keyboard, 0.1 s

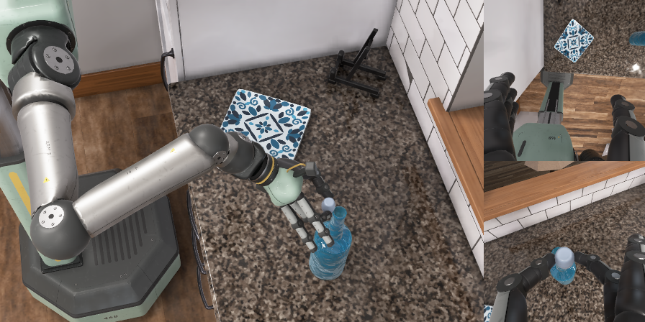R 165 1273 665, 77 62 -12, -16 0 -99, 22, tips 0 -20 145, 23 89 140, 0 19 146, -23 89 140. L -16 1015 1098, 0 100 0, 22 0 -98, 126, tips 0 76 145, 23 -74 147, 0 -74 147, -23 -74 147. Camera 1598, 0 86 51, 100 0 0

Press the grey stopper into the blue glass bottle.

R> d12 r4 w2 q1 x15
